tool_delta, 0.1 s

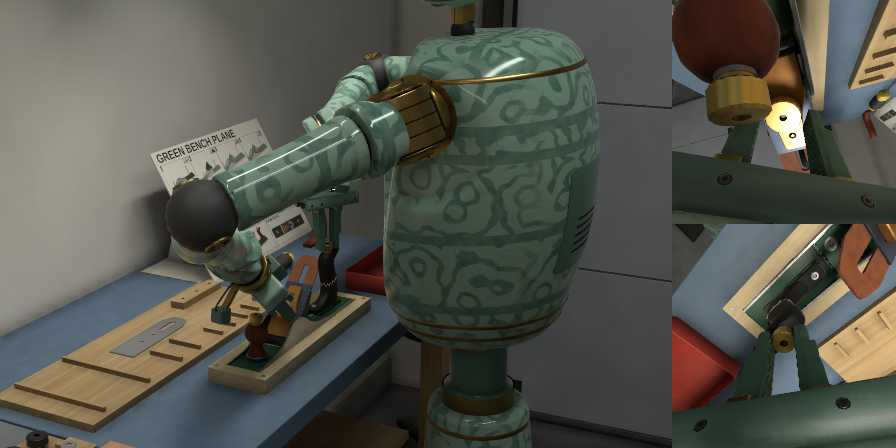R -16 582 1753, 0 100 0, -84 0 -54, 19. L -94 647 1598, 32 70 64, -62 -36 70, 38. Base. Camera 1616, 0 30 95, 100 0 0

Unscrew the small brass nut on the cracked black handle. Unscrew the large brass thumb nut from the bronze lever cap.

R499500499499498440481 L501500500500500512462 B500500500
